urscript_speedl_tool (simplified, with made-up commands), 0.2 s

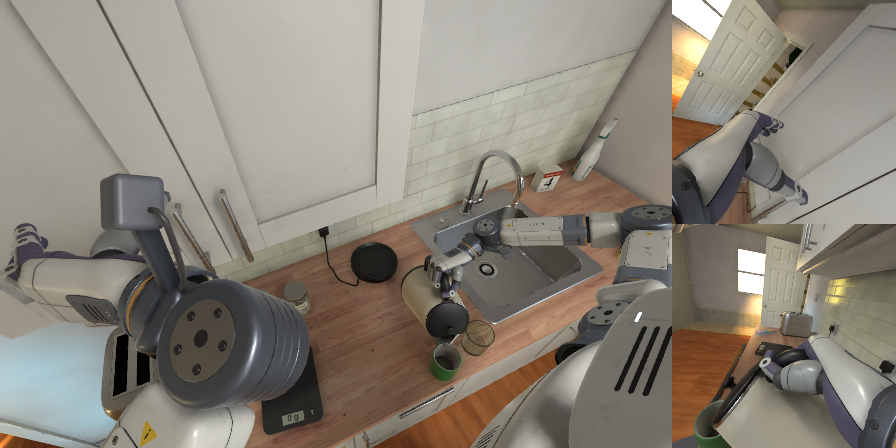R 223 789 449, -30 76 -57, -91 -40 -5, 0, tips 53 59 102, 21 41 65, 5 40 64, -10 37 58, -23 36 55. L -250 209 216, -41 16 90, 91 3 41, 96, tips 15 12 123, 21 -106 124, 4 -106 125, -13 -107 122, -28 -104 102. Base. Camera 1022, -5 73 68, 100 7 0

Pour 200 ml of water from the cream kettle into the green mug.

right: speedl(in_tool([0.020, -0.004, 0.015, 0.04, -0.24, -0.10]), a=5)
right: rq_move(255)
right: set_thumb([0.000, 0.003, -0.005])
right: set_index([0.000, 0.000, 0.000])
right: set_middle([0.000, 0.000, 0.000])
right: set_ring([0.000, 0.000, 0.000])
right: set_little([0.000, 0.000, 0.000])
left: speedl(in_tool([0.000, 0.000, 0.000, 0.00, 0.00, 0.00]), a=5)
left: rq_move(0)
left: set_thumb([0.000, 0.000, 0.000])
left: set_index([0.000, 0.000, 0.000])
left: set_middle([0.000, 0.000, 0.000])
left: set_ring([0.000, 0.000, 0.000])
left: set_little([0.000, 0.000, 0.000])
set_base([0.000, 0.000, 0.00])
